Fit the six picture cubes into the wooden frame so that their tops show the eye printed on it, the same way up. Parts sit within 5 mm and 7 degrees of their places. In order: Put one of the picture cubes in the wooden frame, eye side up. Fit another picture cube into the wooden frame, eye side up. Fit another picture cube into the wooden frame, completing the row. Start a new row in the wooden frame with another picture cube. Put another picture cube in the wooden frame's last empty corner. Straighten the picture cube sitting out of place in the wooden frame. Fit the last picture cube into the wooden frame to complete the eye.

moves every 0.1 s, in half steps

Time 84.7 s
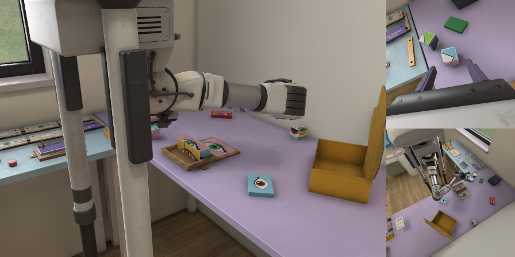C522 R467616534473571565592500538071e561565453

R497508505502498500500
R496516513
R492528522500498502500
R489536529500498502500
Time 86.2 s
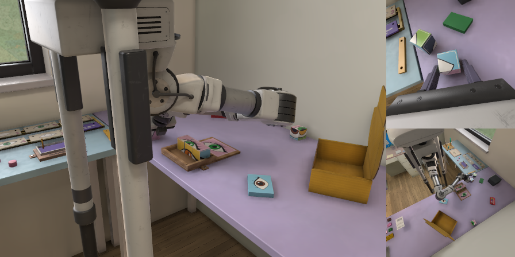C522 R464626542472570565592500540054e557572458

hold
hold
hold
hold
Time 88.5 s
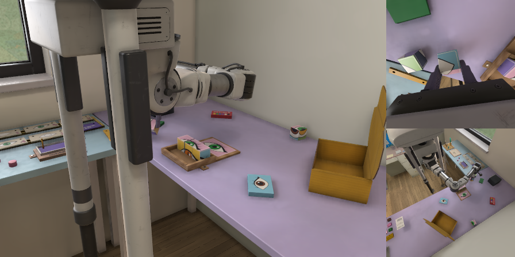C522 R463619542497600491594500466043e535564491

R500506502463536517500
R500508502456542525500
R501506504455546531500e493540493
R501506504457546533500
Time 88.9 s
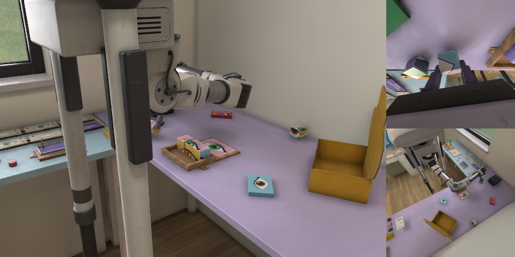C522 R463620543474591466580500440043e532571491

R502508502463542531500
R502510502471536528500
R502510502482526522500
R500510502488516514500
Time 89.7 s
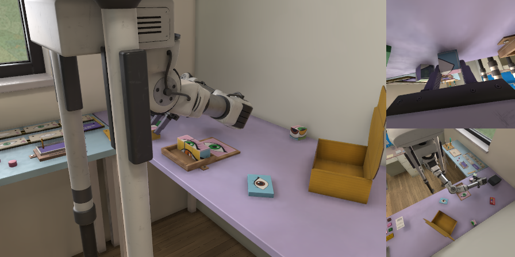C522 R463625543443571458559500419043e533583485

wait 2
R500502500500500500513
hold
R498500500
R498498500
R500486500
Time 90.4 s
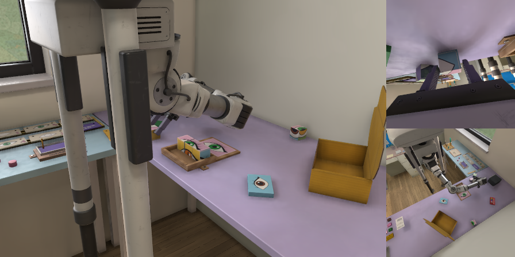C522 R463625543443571458559499419056e532583485

R500474500500500500515
R500468500502498498500e507478505
R500470500502494498500
R500478500505482493500
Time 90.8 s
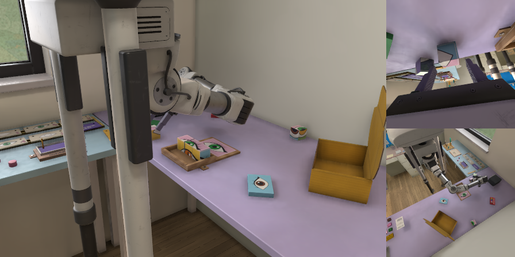C522 R463619543445572458560499420071e533580486

R500488500510468488500
R498492498517452484500e475454539
R498490498523440481500e476430543
R500490500529434482500e479424539
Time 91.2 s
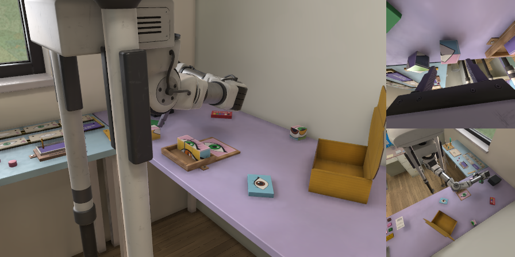C522 R463617543468582453582500443071e529570494

R500488500532432484500e482420532
R500490500532434488500e491436518
R500492500529440492500e498454509
R500494500522452498500
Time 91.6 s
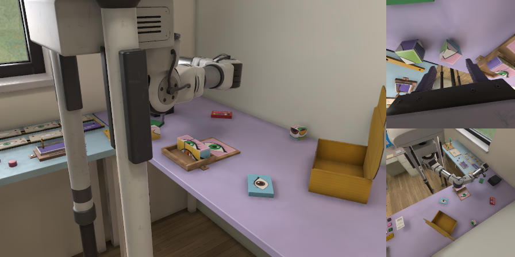C522 R463615543496593464599500488071e527557498

R500496502518464499500
R502500502515472501500
R502502500515470501500
R500504500521458504500
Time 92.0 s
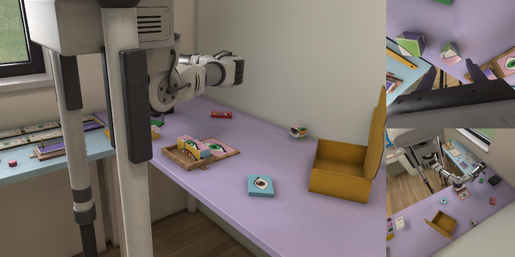C522 R463615543503597475599500512071e528555497

R500508500526446507500e525494483
R500508500526444509500e532492478
R500508500524450510500
R500510500518462509500
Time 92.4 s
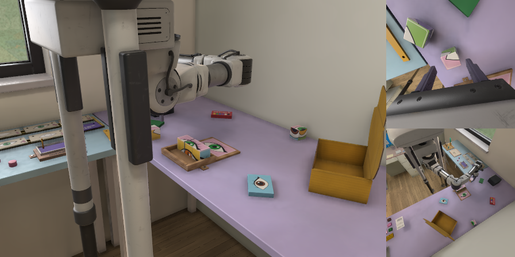C522 R463616543503600495587500549071e534554493

R500516500511474506500e517528483
R500530500505488503500
R500544500500496502489
R500544500
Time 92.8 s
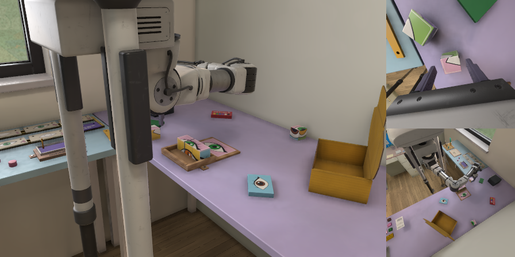C522 R463622543500600500581500559071e536560491

R500532500
R500516500
R500506500
hold
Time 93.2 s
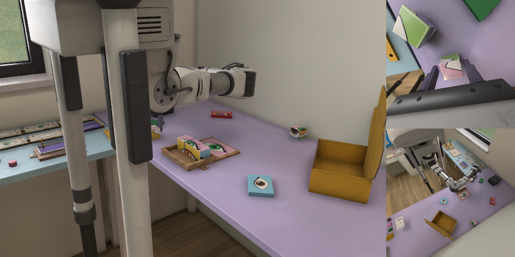C522 R463627543500600500581500559060e536562490

hold
hold
R500500500500500500480
hold
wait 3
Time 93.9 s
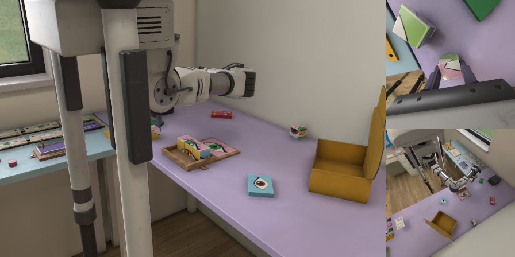C522 R463627543500600500581500559043e536562490

hold
hold
R500500500500500500497
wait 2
R500488500
R502474498500502500500
R506458491500512500500
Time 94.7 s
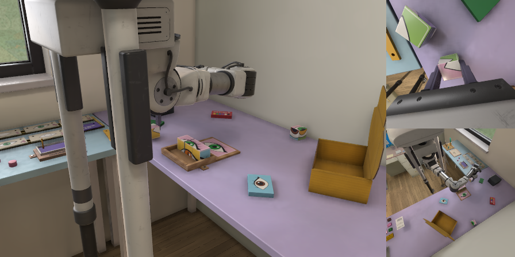C522 R463624543500600500581500559043e536561490

R511450482500522500500
R517448474500540500500e527474481
R524454465500556500500
R530460456500568500500
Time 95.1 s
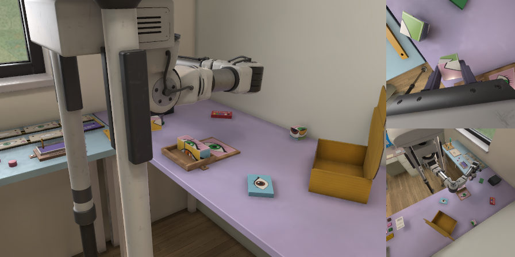C522 R467614538500600500594500535043e541557487

R535466449500576500500
R536472444500582500500e542496453
R538480442498582500500e543496449
R540488442498582500500e542502445
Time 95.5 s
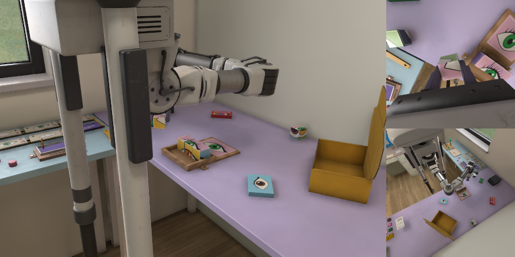C522 R474608526500600501598500478043e550556477

R542496441500580500500e540508442
R538498442500574500500e536506442
R534500445500568500500e530506445
R533506449500552500500e526508446
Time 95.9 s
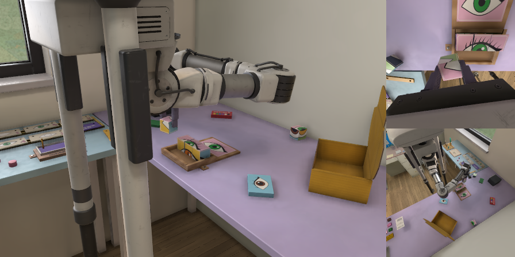C522 R482607514501600501572500431043e557558465

R530512456500536500500
R521516470498520500500
R509518484498508500500
R503512495
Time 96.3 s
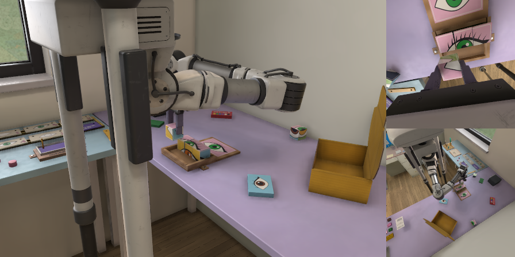C522 R487610507501600501559500419043e561560457

hold
hold
hold
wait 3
R500508502
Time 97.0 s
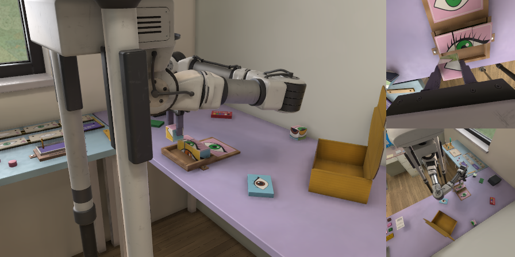C522 R487611507501600501559500419043e561561457

R500520502
R500530502
R500536500
R500538500500502500500
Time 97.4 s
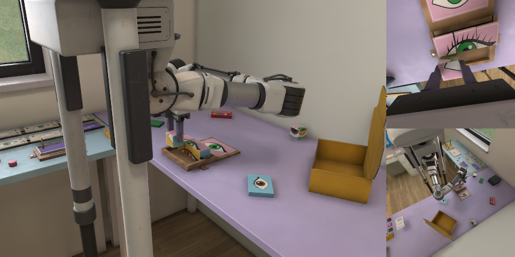C522 R487617508501600501559500419043e560564456

R502538502
R500532502
R498524502
R498516500e498500502
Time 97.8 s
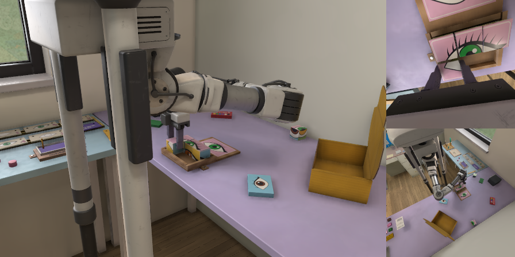C522 R487624508500600501558500419043e560567455

R500510500
hold
hold
R500500500500500500513
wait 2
R500498500
R500488500
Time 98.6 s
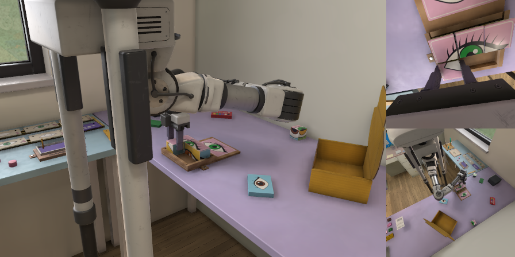C522 R487624508501600501558500419043e560567455

R500476500500500500528
R496462503
R489454508
R472456524503506495500
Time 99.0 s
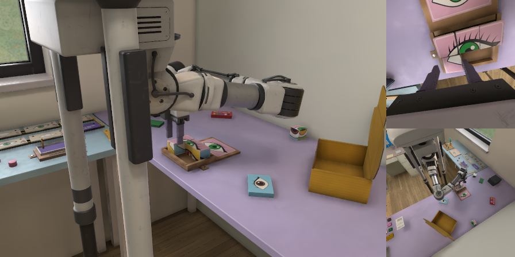C522 R486617509501600501558500419063e560564457

R455464541504514491500
R434474559509526484500e436470614
R418484571512538475500e414440637
R411490578512546469500e387422644
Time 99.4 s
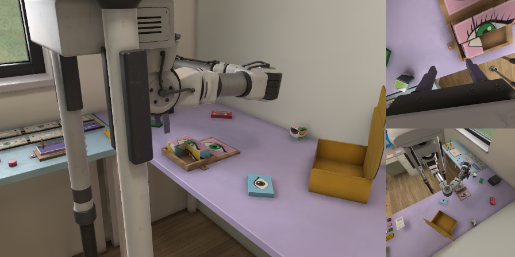C522 R473611520513599505543499410071e548556480

R411494578512548467500
R409498578510548468500
R411502576506548466500
R410506574503548465500
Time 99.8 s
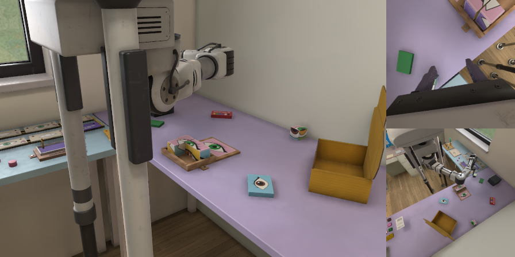C522 R455611537538592502508499400071e516550504

R412510574501548465500
R419512568499542472500
R426514563497534476500
R439518554497522484500
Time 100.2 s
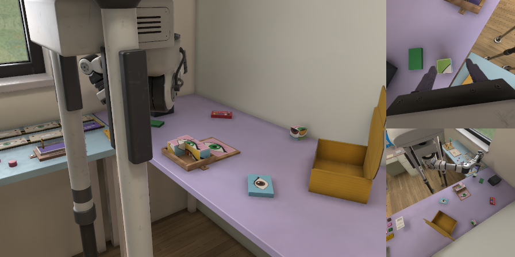C522 R437613551556582486477500403071e481552513

R452520546498514490500
R473524530
R489522516e452456495
R501516508
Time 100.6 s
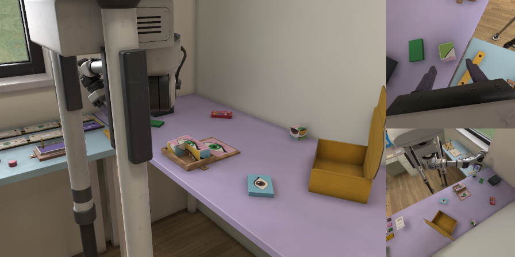C522 R430617558559579482471499404071e462551511

Re477444496
hold
hold
R500502498500500500500
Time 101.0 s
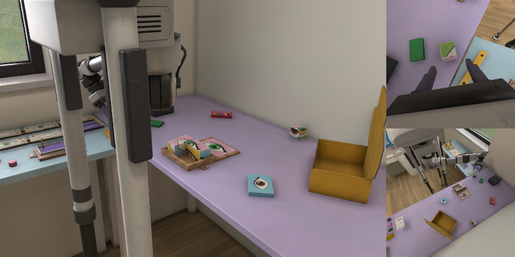C522 R430618558559579482471500404071e459544511

hold
R500500500
hold
hold
R508504499
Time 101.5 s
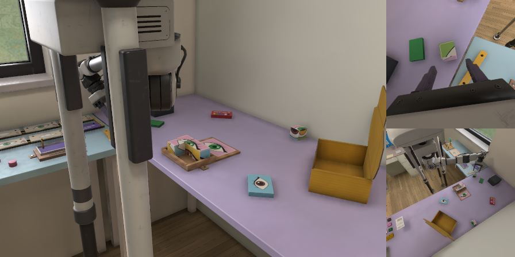C522 R430618558559579482471500404071e459544511

R518510497
R526524495
R531538494
R529542492
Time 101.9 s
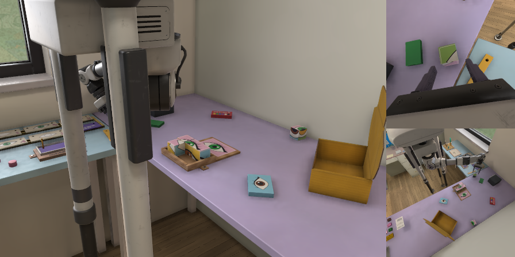C522 R436624557559579482471500404071e464545512

R523536494500500500483
R515526495
R510518498
R506508499
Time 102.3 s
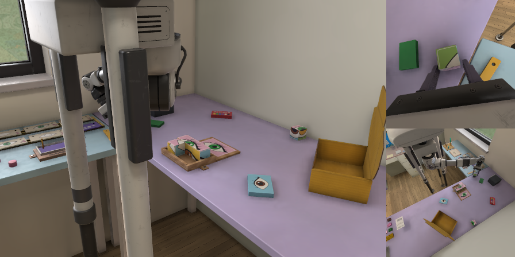C522 R439629556559579482471500404054e468548512

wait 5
R500500500500500500486
hold
hold
hold
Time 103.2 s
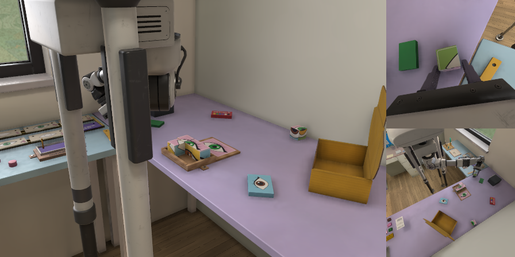C522 R439629556559579482471500404047e468548512

hold
hold
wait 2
R500488500
R503474495500498502500e511474502
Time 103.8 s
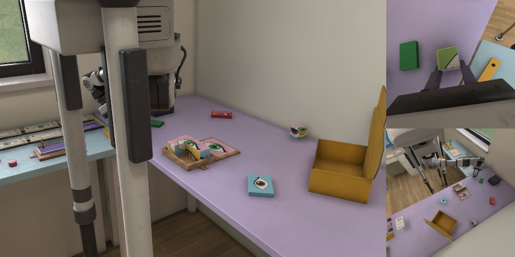C522 R439627556559579482471500404043e468547512

R515456483501496506500e541448502
R528444466502494512500
R542444453504486524500
R550450440507478535500
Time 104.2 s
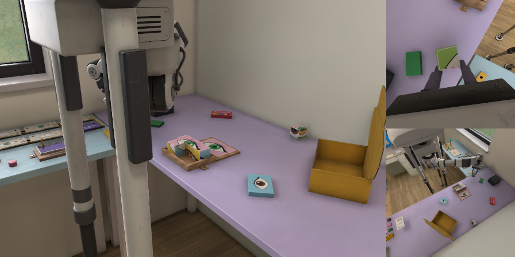C522 R446617548550586490479500402043e484534512

R556456432507474548500e674424451
R559458428504470554500e685440426
R563464425501466559500e693468402
R565470423499464561500e689500382
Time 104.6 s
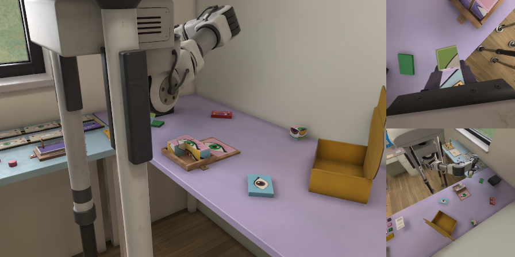C522 R458608533514599500502500400043e522522497

R567476422496464562500e676532367
R567482422491464561500e659562354
R569486424487464560500e632586351
R571490423483464560500e601600357
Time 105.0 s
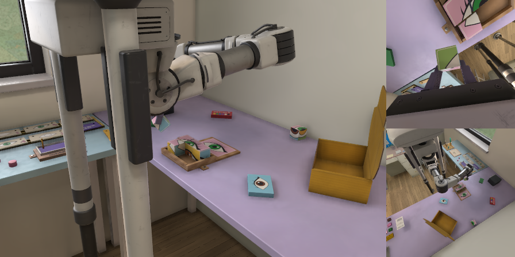C522 R472605516472596491528499404043e555532468

R571492425481464559500
R570494428478466557500
R571498425475466552500
R573500423472468548500
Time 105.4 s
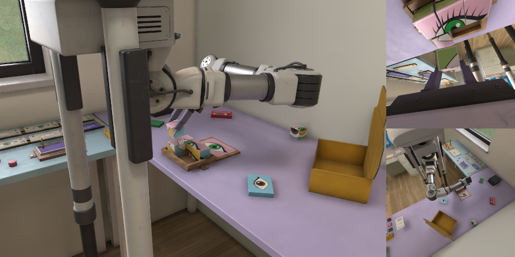C522 R487604501443575467550500414043e566553444

R568506428477474537500e508546444
R559512438484482523500
R542516455492490512500
R524520475
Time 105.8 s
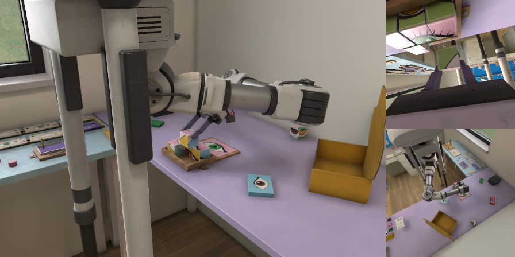C522 R498606489436562454559501420043e567561433

R510516490
hold
hold
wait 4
R503506493498498500500
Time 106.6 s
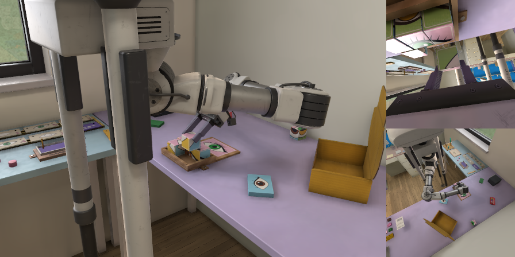C522 R498607489437562453560500420043e567562432

R504514489
R502526491498498500500
R499534496
R500540500
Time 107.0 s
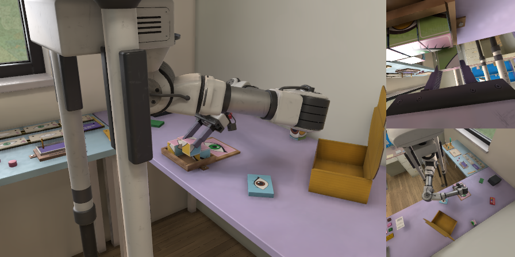C522 R499612487437561452561500421043e566564431

R502540500
R504536499
R502528498
R502526498
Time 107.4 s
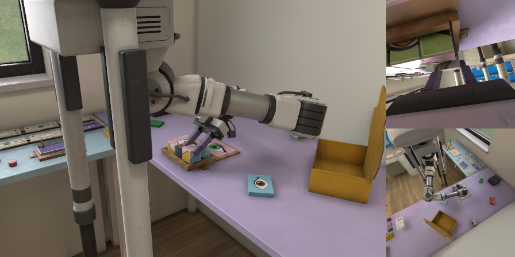C522 R499618487437560451561500421043e566567432

R504528497
hold
R502520498
hold
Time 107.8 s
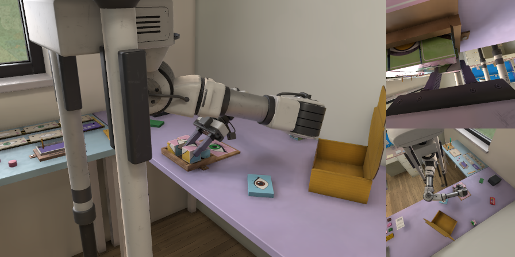C522 R499619487437560451561499421043e565568432

hold
R502512500
R502506500
R502500500
R500494502
